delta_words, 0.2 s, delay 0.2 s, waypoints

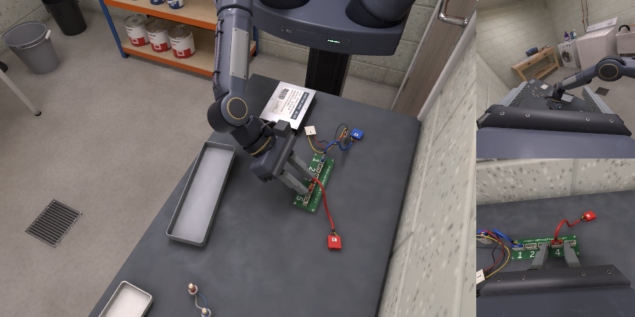R 106 619 379, 69 64 -33, -44 0 -90, 31. L 223 240 626, -88 17 -43, -33 43 84, 110. Camera 1469, -5 81 58, 100 6 0

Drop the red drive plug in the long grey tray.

R down 2 near 2 close 31 L right 0 tipaway 0
